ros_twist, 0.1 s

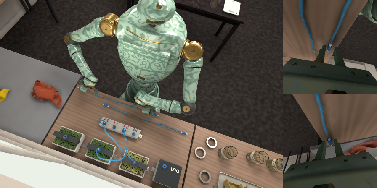R 295 -404 29, 1 -51 -86, 100 1 1, 26. L 289 159 29, 0 51 -86, -100 -2 -1, 26. Base. Camera 747 139 1226, -43 -8 -90, -34 94 7

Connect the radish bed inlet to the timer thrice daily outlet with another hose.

right_twist: {linear: {x: -0.003, y: -0.024, z: -0.039}, angular: {x: 0.00, y: 0.01, z: 0.04}}
right_gripper: {position: 0.026}
left_twist: {linear: {x: 0.001, y: 0.022, z: -0.033}, angular: {x: 0.01, y: 0.01, z: -0.04}}
left_gripper: {position: 0.026}
cmd_vel: {linear: {x: 0.000, y: 0.000}, angular: {z: 0.00}}
